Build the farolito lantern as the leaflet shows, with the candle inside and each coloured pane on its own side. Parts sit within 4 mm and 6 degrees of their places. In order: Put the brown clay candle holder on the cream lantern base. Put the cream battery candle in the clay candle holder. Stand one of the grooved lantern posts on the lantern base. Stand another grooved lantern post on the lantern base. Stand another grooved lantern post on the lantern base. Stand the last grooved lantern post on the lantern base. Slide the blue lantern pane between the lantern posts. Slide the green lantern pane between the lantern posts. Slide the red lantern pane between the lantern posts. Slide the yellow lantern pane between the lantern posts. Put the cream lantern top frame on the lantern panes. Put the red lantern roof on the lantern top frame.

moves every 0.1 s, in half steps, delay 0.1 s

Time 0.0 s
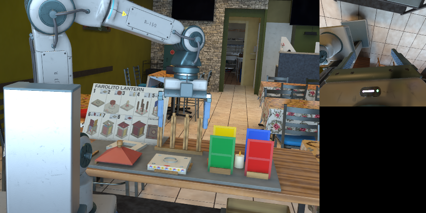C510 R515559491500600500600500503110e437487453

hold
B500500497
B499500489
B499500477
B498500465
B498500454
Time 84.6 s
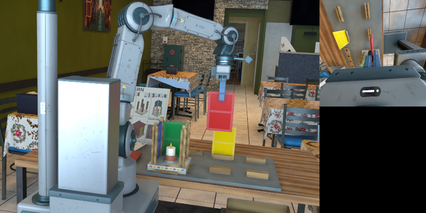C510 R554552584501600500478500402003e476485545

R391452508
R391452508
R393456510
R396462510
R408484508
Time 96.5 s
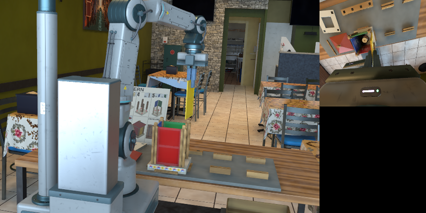C510 R529544600500600501594500467003e472483533

R491514495499482501500
R497522497500486500500
R500520500
R500510500
R500504500
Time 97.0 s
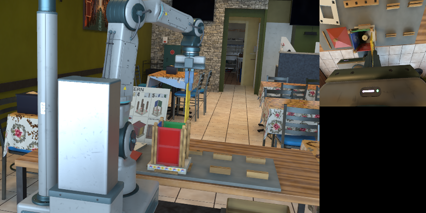C510 R527547598500600500598500479003e471482530

hold
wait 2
R499502501
R500506503497500500500
R499510504
R500512503
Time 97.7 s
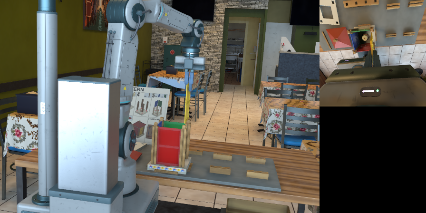C510 R527548599500600500598500478003e471482531

R500512500
R501512499
R500512500
R500510500
R500510500
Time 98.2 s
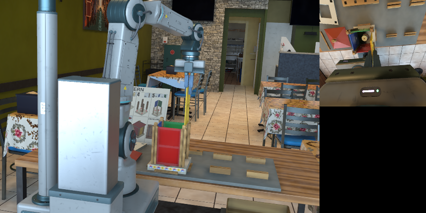C510 R527551599500600499598500478003e472482532

R500512500
R500512500
R500512500
hold
hold
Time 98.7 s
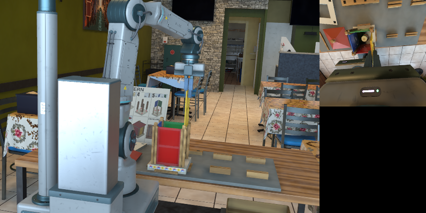C510 R527554599500600499598500478003e472483532

R500500500
hold
R500502500
R500516500
R500538500
R500560500
R500572500
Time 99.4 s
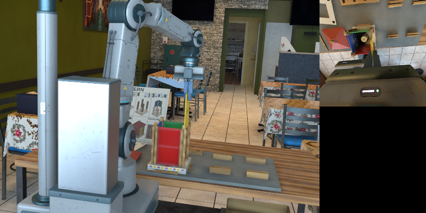C510 R527558599500600499598500479003e472483533

R500578500
R501580499
R501578499
R501572499
R500558500
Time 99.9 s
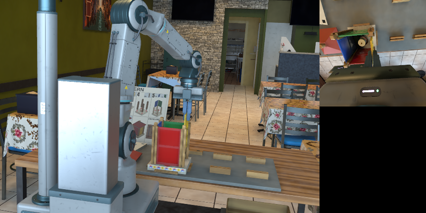C510 R527578599500600499598500479003e474484539

R500542500
R500528500
R499522499
R499514499
hold
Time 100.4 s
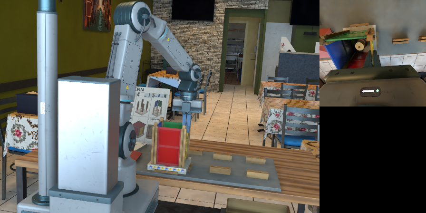C510 R527589599500600499598500479003e475485545

hold
R500498500500500500521
hold
hold
hold
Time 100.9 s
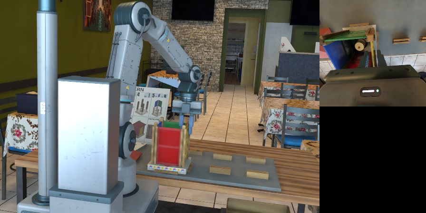C510 R527590599500600499598500479024e475485545

hold
R501484501
R500464500
R496440504
R489426509503502500500
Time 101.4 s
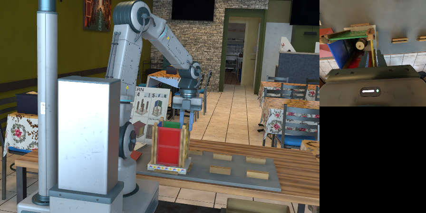C510 R527585599500600499598500478024e475484543

R471430528504502498500
R452446546507504498534
R435472565507506498500
R426490574510508498500
R422502578511506497500
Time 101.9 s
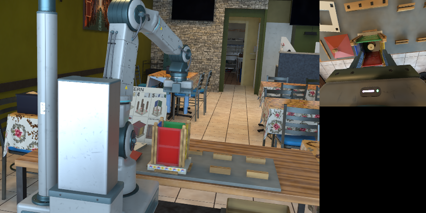C510 R516571610502600504597499475058e471483536

R421502579513506498500
R421502579513506498500
R421502579513508498500
R419502578511508497500
R419502578513506495500
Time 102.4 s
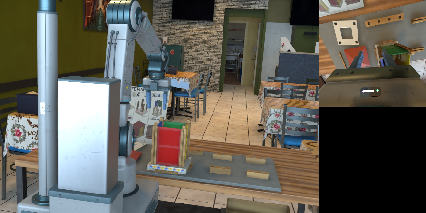C510 R496572630505599514595499468058e469484542

R425512575513506495500e476510541
R429526571513506498500e472512548
R441552557508506500500
R460578540507504498500
R481598521
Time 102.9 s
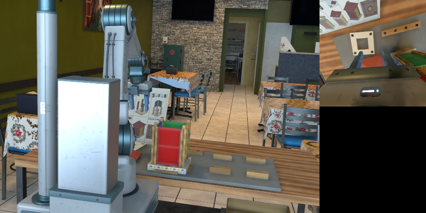C510 R478580648509597523593500463058e463487553

R493606507
R500604500
R501598499
R501578499
R501558499
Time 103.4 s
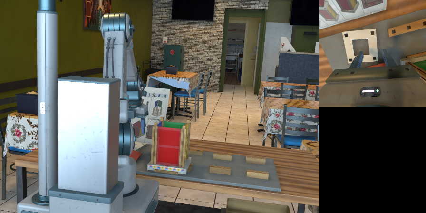C510 R476606650510597524593499463058e460492567

R501534499
R500516500
R500506500
hold
hold
